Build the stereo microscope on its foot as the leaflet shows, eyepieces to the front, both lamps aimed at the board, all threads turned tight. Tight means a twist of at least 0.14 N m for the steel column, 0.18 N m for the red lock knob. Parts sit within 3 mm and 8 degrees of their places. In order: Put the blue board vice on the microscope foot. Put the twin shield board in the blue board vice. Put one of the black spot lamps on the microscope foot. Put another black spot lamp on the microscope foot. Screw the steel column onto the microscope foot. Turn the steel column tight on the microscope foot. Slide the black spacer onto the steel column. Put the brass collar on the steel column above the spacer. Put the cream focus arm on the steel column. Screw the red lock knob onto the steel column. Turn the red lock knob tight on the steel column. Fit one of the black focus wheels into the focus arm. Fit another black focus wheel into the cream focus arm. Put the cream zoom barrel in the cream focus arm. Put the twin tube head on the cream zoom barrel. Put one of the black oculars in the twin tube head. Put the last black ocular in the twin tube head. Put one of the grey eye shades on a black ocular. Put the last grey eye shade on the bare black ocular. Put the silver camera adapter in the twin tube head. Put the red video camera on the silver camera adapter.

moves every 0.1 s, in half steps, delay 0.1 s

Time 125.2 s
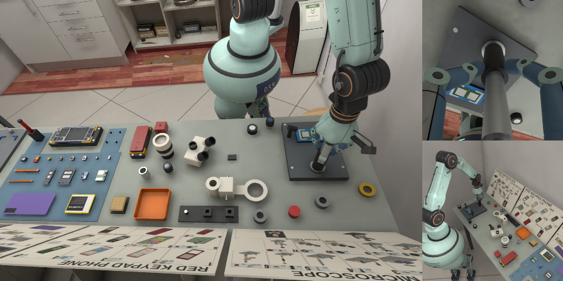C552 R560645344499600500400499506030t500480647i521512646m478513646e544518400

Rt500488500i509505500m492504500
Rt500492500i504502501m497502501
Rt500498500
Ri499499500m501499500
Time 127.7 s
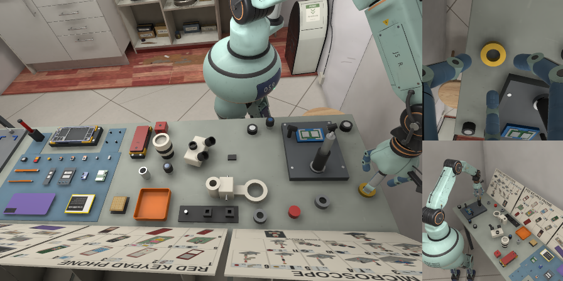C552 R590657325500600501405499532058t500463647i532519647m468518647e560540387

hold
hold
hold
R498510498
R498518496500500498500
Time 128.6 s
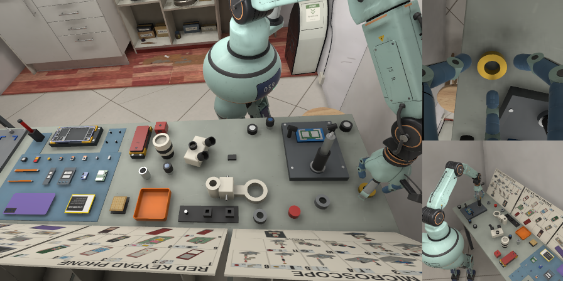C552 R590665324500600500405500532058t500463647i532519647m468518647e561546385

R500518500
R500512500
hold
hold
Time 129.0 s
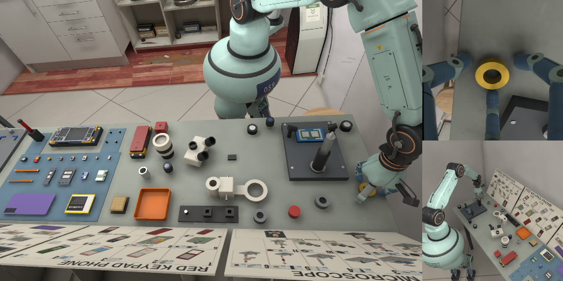C552 R590669324500600500405500532058t500463647i532519647m468518646e561549383

Rt500506500i496497500m504498500
hold
Rt500506500
Rt500506500i496498500m504498500
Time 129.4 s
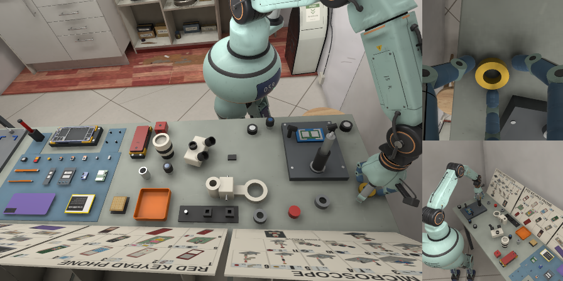C552 R590669325500600500405500532050t500468647i529517646m470517646e561549383

Rt500506500i496498500m504498500
Rt500506500i496498500m504498500
Rt500506500i496498500m504498500
Rt500503499i496498500m504498500
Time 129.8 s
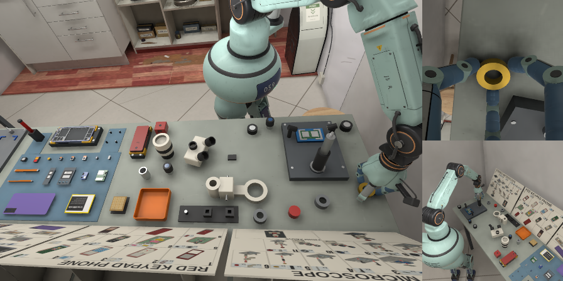C552 R590669324500600500405500532040t500474647i525515646m474515646e561549383

Rt500500499i496497500m499500500
Rt500505499i497498499m504497499
Rt500511496i491495496m510494496
Rt500515494i485492493m517491493
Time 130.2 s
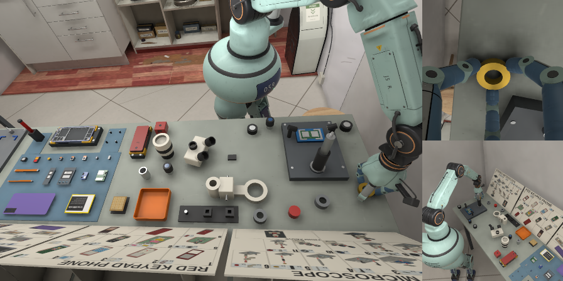C552 R590669324500600500405500532038t500475647i523514647m474515647e561549383

Rt500514494i485490493m517490493
hold
hold
R500480500
R498456500
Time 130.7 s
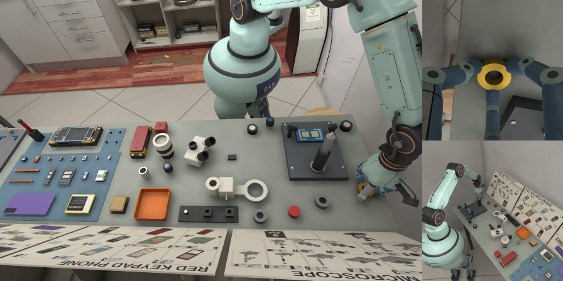C552 R590670325500600500405500532035t500477646i522514646m475514646e561549383

R490428506500502500500
R482412512500504500500
R474402516500506500500
R468404520500508500500
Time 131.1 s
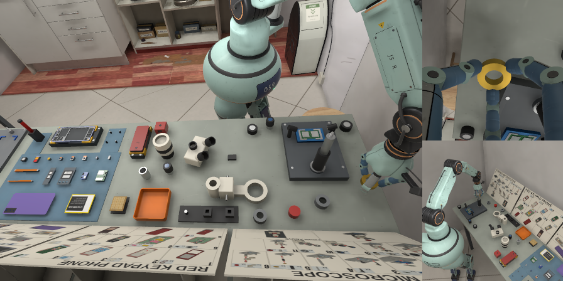C552 R588655326501600500406501534035t500477646i522513646m476514646e558538388

R464404524502510500500
R460408526502512502500
R454412528502514502500
R450414530502514500500
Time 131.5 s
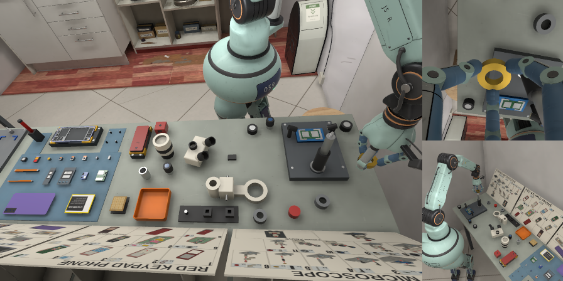C552 R580635331501600500409501541035t500477646i522513646m476514646e551523398

R444420536500516500500
R436432540500516502500
R436460538502514502500
R442488534502512500500
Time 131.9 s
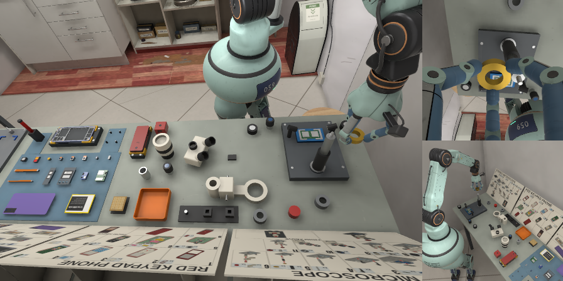C552 R568618339501600499414501551035t500477646i522513646m476514646e543510410

R464512520
R486524508
R498520502
hold
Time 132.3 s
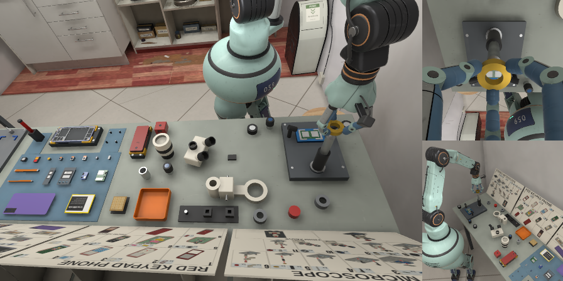C552 R560619344501600500417501555035t500477646i522513646m476514646e539507413

hold
Rt500513495m517491493
R500500498
R500504498500500502500
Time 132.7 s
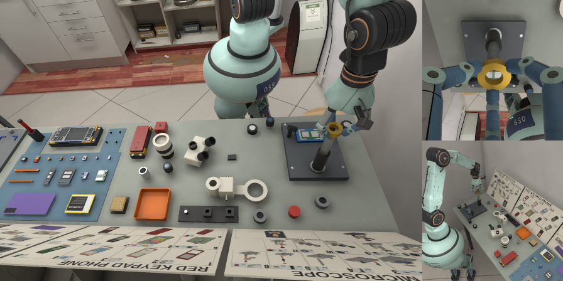C552 R560619344501600500417501555035t500477646i522513646m476514646e539507413

R500510498
R500514498
R500516498
R500516500
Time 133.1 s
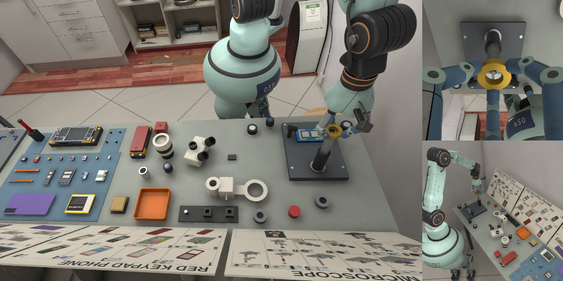C552 R560621343500600500417500555035t500477646i523513646m476515646e540508412

R500512500
R500510502
R500508502
R500508502
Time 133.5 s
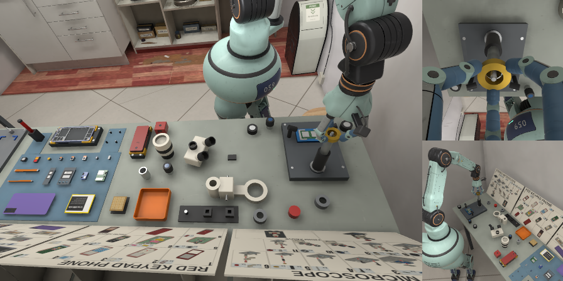C552 R560624343500600500417500555035t500477646i523513646m476515646e540509410

R500508500i484491493m516490493
hold
hold
R500500500
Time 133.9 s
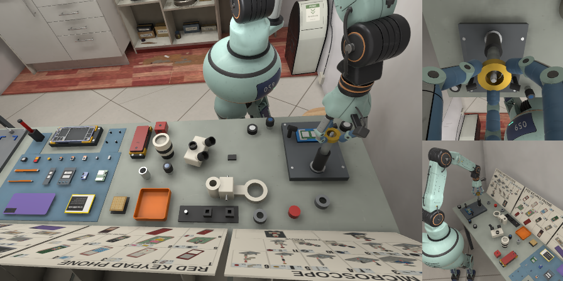C552 R560625343500600500417500555035t500477646i523513646m476515646e540509410

R500494500
R500494500
hold
hold
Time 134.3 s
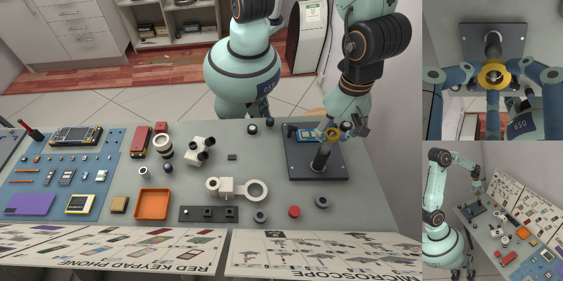C552 R560624343500600500417500555035t500477646i522513646m476514646e540509411

hold
R500498500
R502498498
hold
R500502500
R500506502
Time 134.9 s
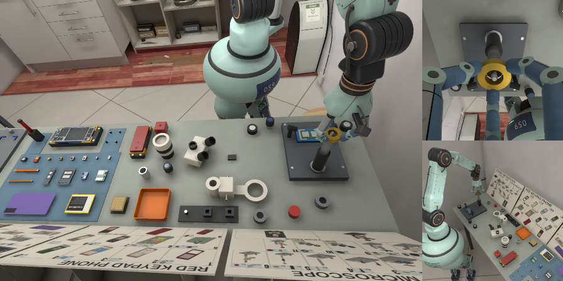C552 R560624343500600500417500555035t500477646i522513646m476514646e540509410

R500508502
R500508502
R500506500
R500504500
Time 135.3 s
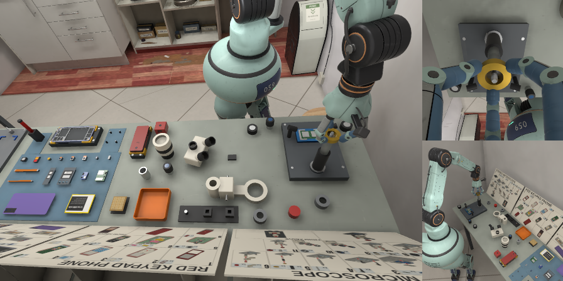C552 R560625343500600500417500555035t500477646i522513646m476514646e541510410

hold
hold
hold
R500508500
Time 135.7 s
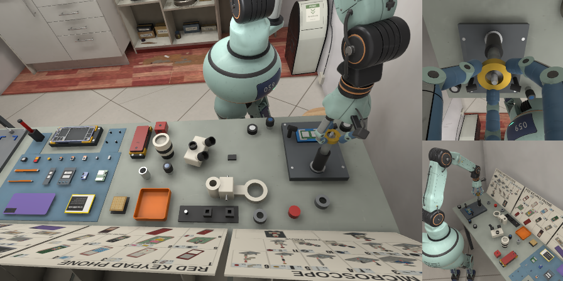C552 R560626343500600500417500555035t500477646i522513646m476514646e541510410

R500516500
R500526500
R500534500
R500546500
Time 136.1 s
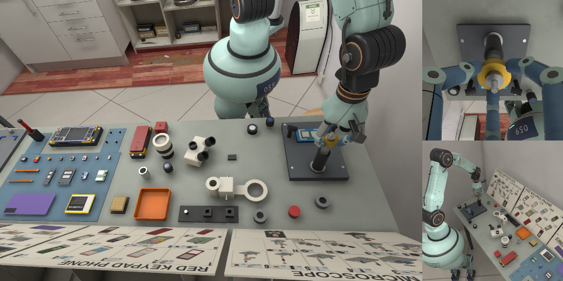C552 R560631343500600500417500555035t500477646i522513646m476514646e541511408

R500554498
R500544500
R500528500
R500516502
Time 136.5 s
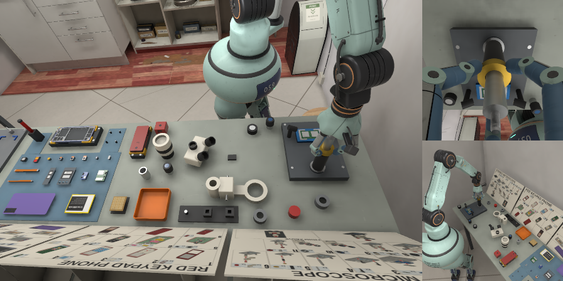C552 R560640343500600500417500555035t500477646i522514646m476514646e543515403

R500510500
R500504500
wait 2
R500504500t500509496i488492494m513493495
Rt500503499i496497499m504497499
Rt500499500i501501500m499500500
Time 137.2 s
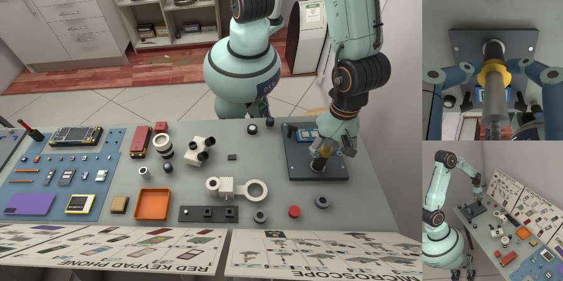C552 R560642343500600500417500555036t500477646i523514646m475515646e543516402

Rt500497500i503502500m497502500
Rt500495500i504502500m496502500
Rt500489500i508504500m492504500
Rt500491500i505503500m495503500
Rt500495500i503501500m499500500
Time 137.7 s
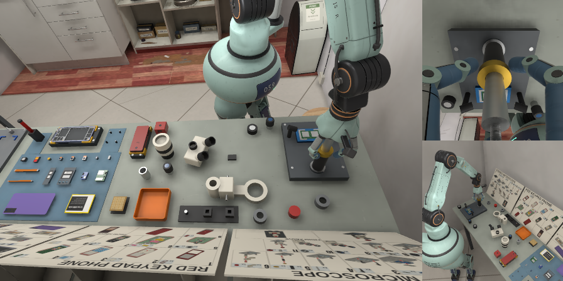C552 R560643343500600500417500555047t500470647i527516646m471517646e543517401

hold
hold
R500468500t500488500i511506500m490506500
R500436500
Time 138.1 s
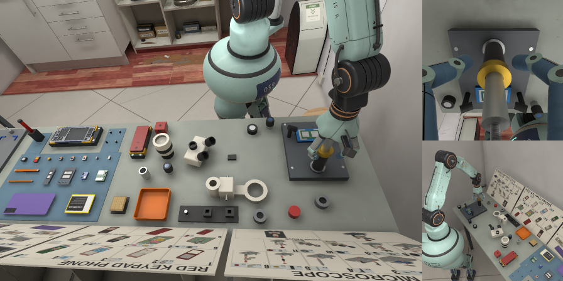C552 R560642344500600500417500555054t500465647i530517646m469518646e543517401

R498414502
R498408500
R494424498500500500500
R484452494500498500500
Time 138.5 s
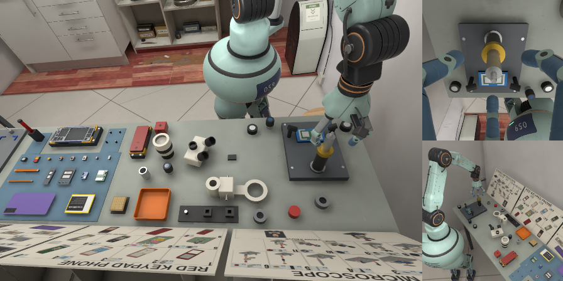C552 R560623343500600499417501555077t500453647i541523646m459523646e541509410

R458486482500494500500
R432514472500490500500
R412528470502484500500
R404534474500480502500
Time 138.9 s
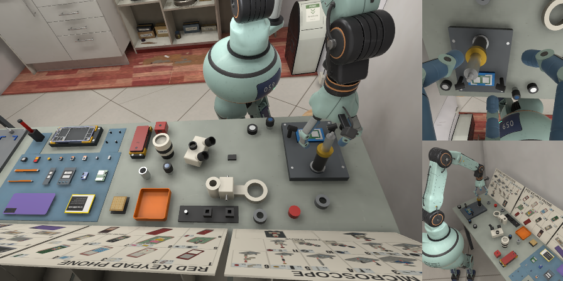C552 R549622339500600499414501550078t500453647i541523646m459523646e537508411

R402534478500480502500
R402534480500478502500
R400532480500478500500
R400534484500478500500
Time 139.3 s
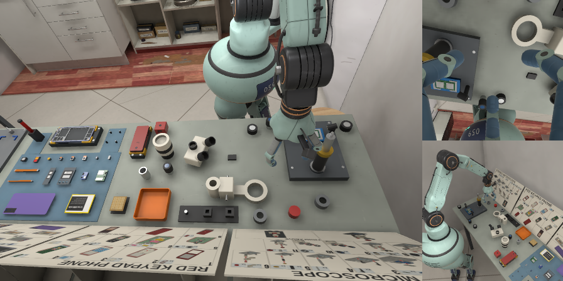C552 R527629335500600500407500535078t500453647i541523646m459524646e529512404

R402534484498478502500
R402536484498478502500
R400538486500478502500
R402540486500480502500
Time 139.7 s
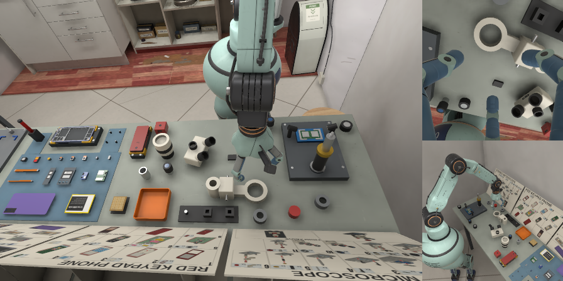C552 R505637332501600500402501519078t500453647i541523646m459524646e519516398

R412540486500484502500
R424544490500488500500
R456542494500494500500
R484536498
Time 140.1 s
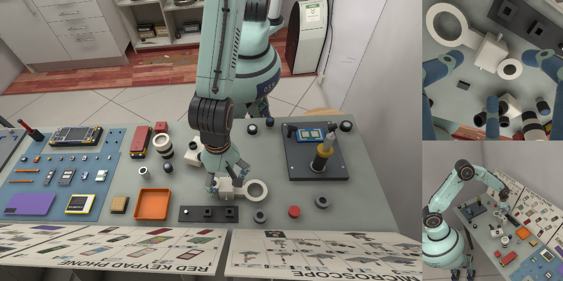C552 R487646329501600501400501508078t500453647i541523646m459524646e509524391

R498520500498498502500
hold
R500500500
hold
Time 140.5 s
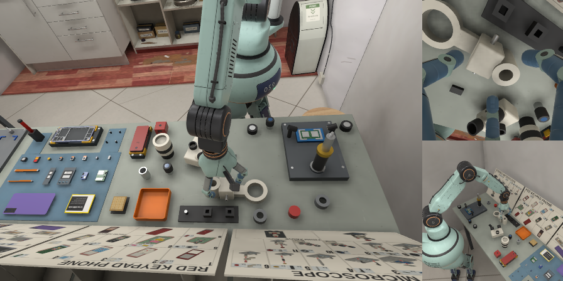C552 R486650329500600500400500507078t500453647i541523646m459524646e507527389

R500502500
R502508506500502500500
R504516512500504500500
R504526508
R502534502
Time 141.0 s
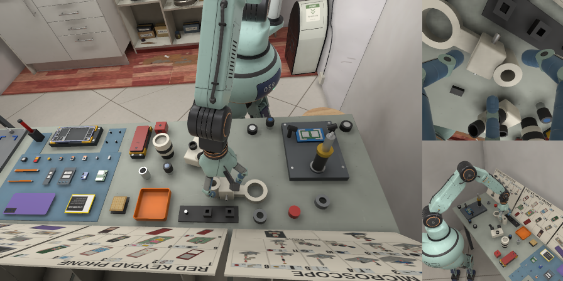C552 R487652330500600500400500509078t500453647i541523646m459524646e507527388

R500534500
R498528500
R500518500
R500512500
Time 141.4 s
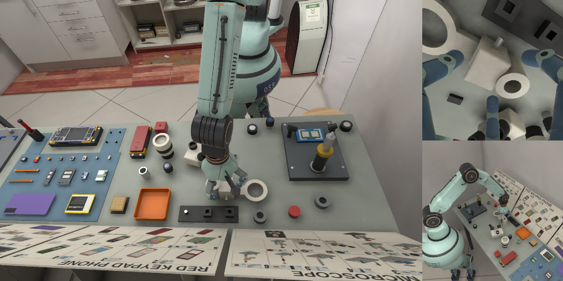C552 R487659331500600500400500509078t500453647i541523646m459524646e506531386

hold
hold
hold
Rt500505500i496498500m504498500
hold
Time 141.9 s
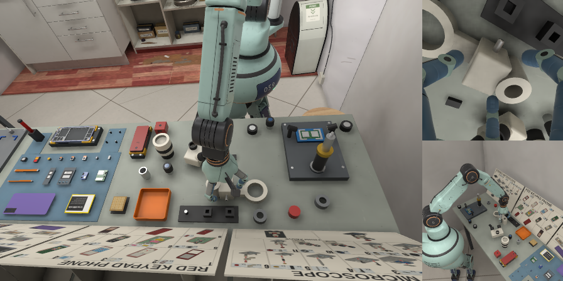C552 R487660331500600500400500509078t500453647i541523646m459524646e506532385

Rt500505500i496498500m504498500
Rt500505500i496498500m504498500
Rt500505500i496498500m504498500
Rt500505500i496498500m504498500
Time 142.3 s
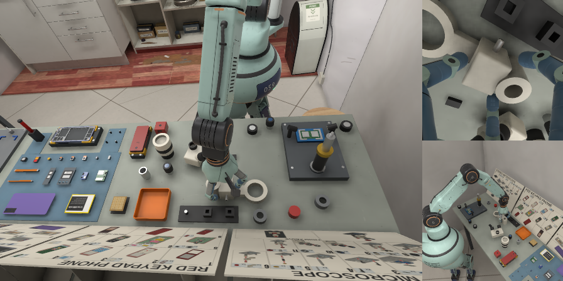C552 R487660331500600500400500509067t500459647i537521646m463521646e506532385

Rt500505500i496498500m504498500
Rt500501500i496498500m504497500
Rt500499500i496498500m504497500
Ri496498500m504498500
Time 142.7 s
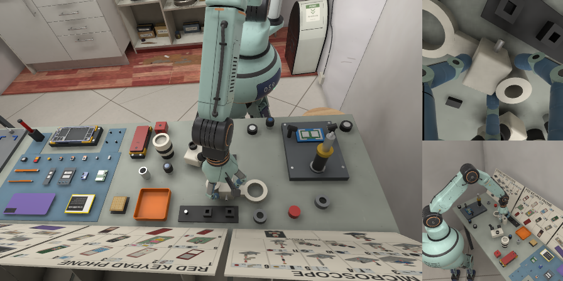C552 R487660331500600500400500509058t500463647i532519646m468519646e506532385

Ri496498500m501500500
Ri496498500m499500500
Rt500514496i485491494m516491494
Rt500528489i469482483m532481483
Rt500537482i459476471m542476471
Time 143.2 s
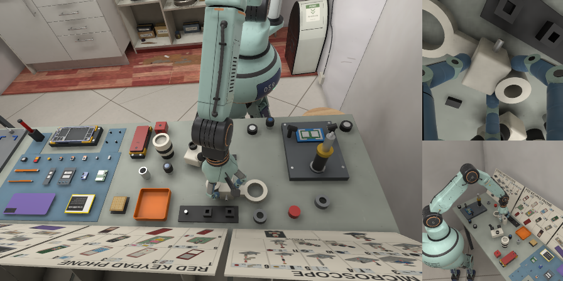C552 R487660331500600500400500509053t500463647i528517646m470517646e506532385

Ri462476473m538475474
Rm536475475
Ri466475475m535475475
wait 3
Ri466474475m535474475
R500496500
hold
Ri467473475m534473475
hold
hold
R502476502
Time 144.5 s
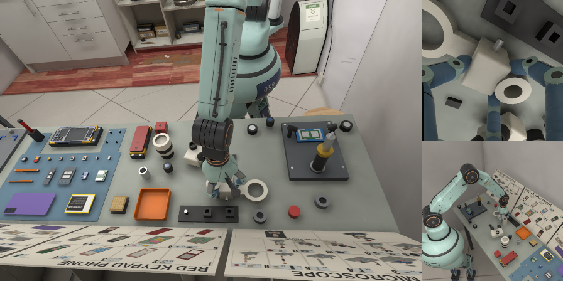C552 R487660331500600500400500509046t500464646i524516645m476517645e506532385

R508452504500496500500
R530434510500486500500
R554422516500474500500
R570422520502462500500i468473475m533473476
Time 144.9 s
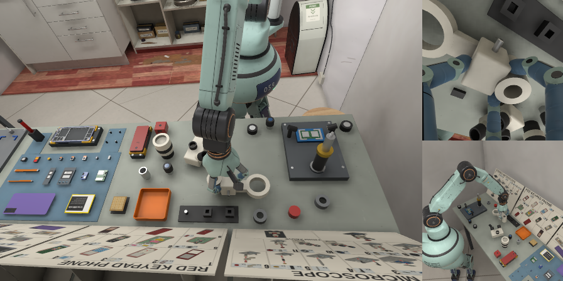C552 R490652332500600500400500504046t500464646i524516645m476517645e509526389

R578428524502454500500
R580434524502448498500
R582434524502442498500
R584436524502440498500i468473476m532473477
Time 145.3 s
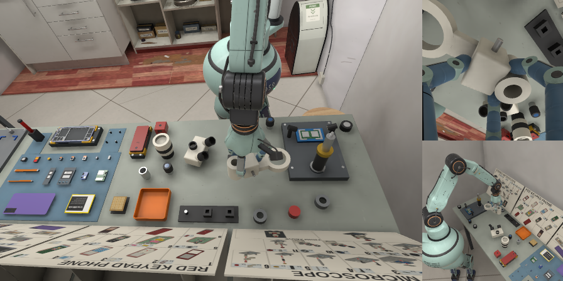C552 R506636336499600500404500471046t500464646i524516645m476516645e519515400

R586438526502436498500
R586440526502434498500
R584440526502436498500
R584440524502436498500i469473476m531473477
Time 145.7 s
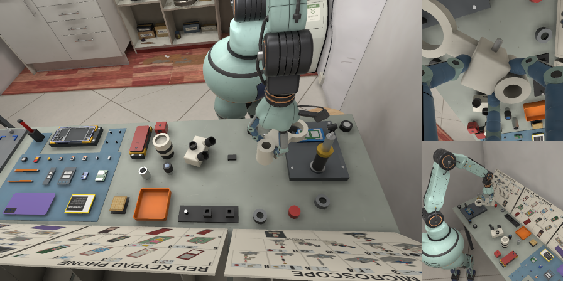C552 R525622341499600501429500430046t500464646i524515645m476516645e527507411

R586440526504436498500
R590444526504438498500
R590454524502444496500
R588470522502450496500
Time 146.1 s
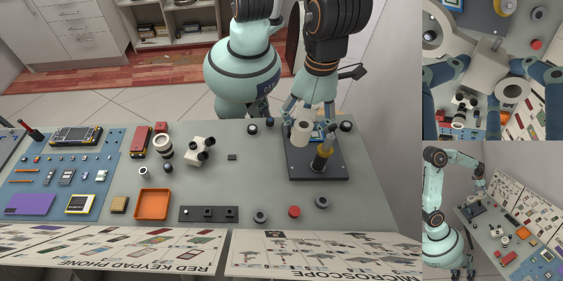C552 R544610347499600502469501405046t500464646i524515645m476516645e533503420

R576486520502462498500i469473477m530472478
R548508510502478498500
R518522504
R502516500500498498500
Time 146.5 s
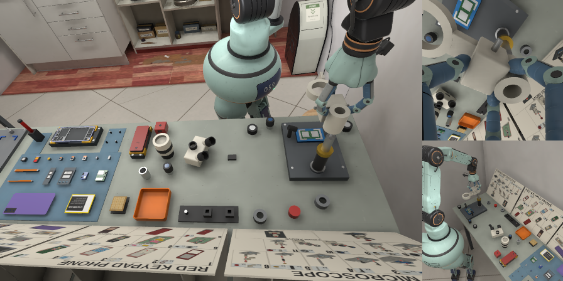C552 R559607351500600502498502400046t500463646i524515645m476516645e537502422

R500504500
Ri471473477m529473478
hold
hold
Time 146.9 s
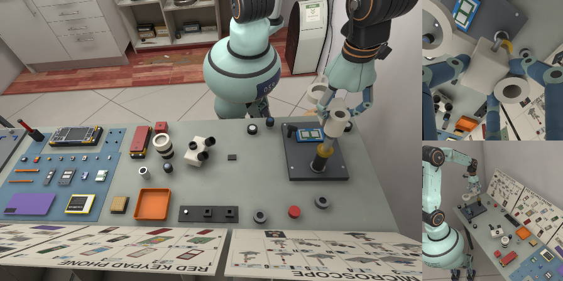C552 R560610351501600502499502400046t500463646i524515645m475515645e537503421

hold
R498500500
hold
Ri472472478m528472479
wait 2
R502502502500500502500
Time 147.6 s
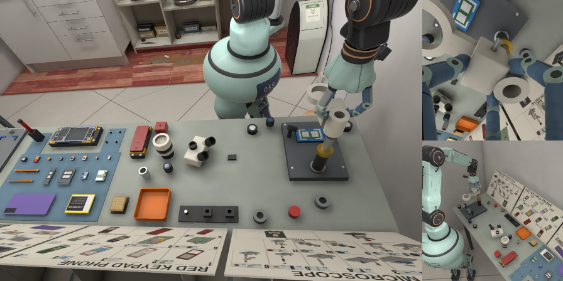C552 R560610351501600502499502400046t500463646i524515645m475515645e537503421

R504508502498500502500
R504514500
R500516500
R500514500t500538482i473472478m527472479
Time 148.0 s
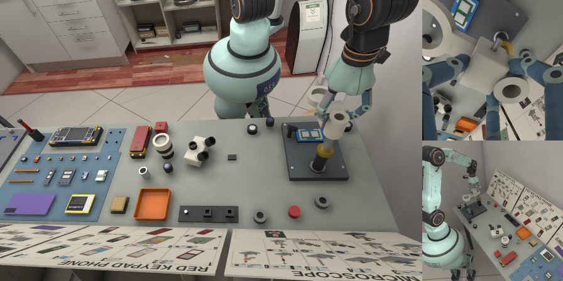C552 R560613351500600501499501400046t500463646i523515645m475515645e538503421

R500510500
R500508500
R498508498
R498506498
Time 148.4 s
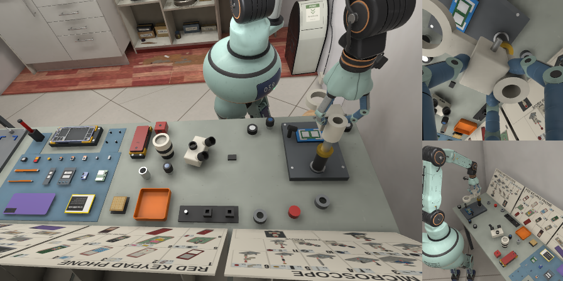C552 R560616351500600501499501400046t500462646i523514645m475514645e538504419

R500506500i474472479m526473480
hold
hold
hold
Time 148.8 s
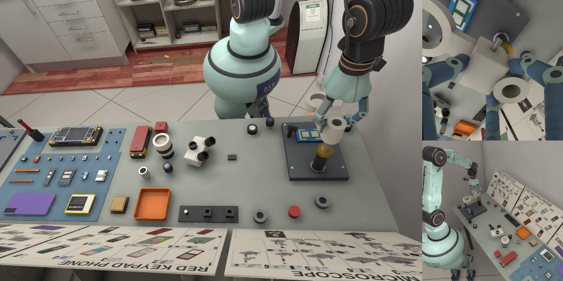C552 R560617350500600501499501400046t500462646i523514645m475514645e539504418

R500504500
R500512500
R500520500i475471480m525472481
R500526500
R500536500
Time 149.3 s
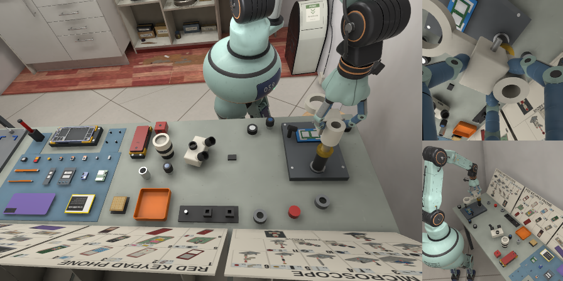C552 R560620350500600501499501400046t500462646i523514645m475514645e539505417

R500540500
R500534500
R500520500
R500512502
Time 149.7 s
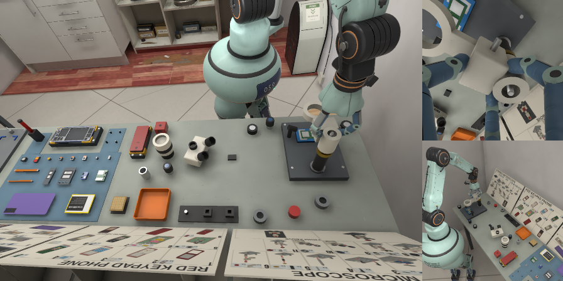C552 R560628350500600501499501400047t500462646i524514645m475514645e541508413

R500506502
R500502500
hold
Ri476472481m524472481
hold
R500504500t500531488i478480486m522480486
Rt500511497i493492497m507492497
Rt500499500i501500500m499500500
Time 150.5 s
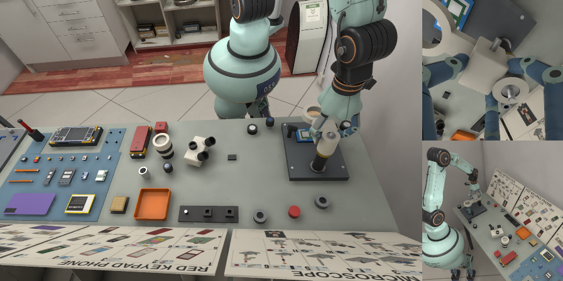C552 R560630350500600501499501400047t500461646i523514645m475514645e541509412

Rt500497500i503501500m497501500
Rt500496500i504502500m496502500
Rt500487500i518510501m484510501
Ri521512501m482512501
Rt500496501i513508501m488508501
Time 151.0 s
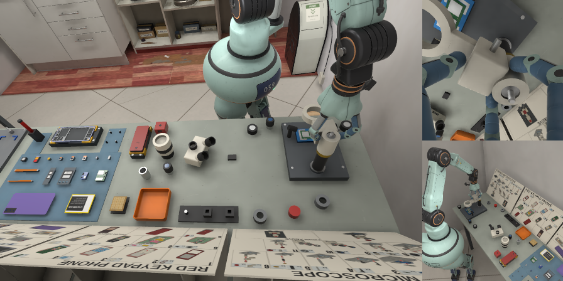C552 R560630350500600501499501400062t500454646i530517646m468517646e541509411

Rt500503500i504502500m497502500
Rt500504500
Rt500502500
hold
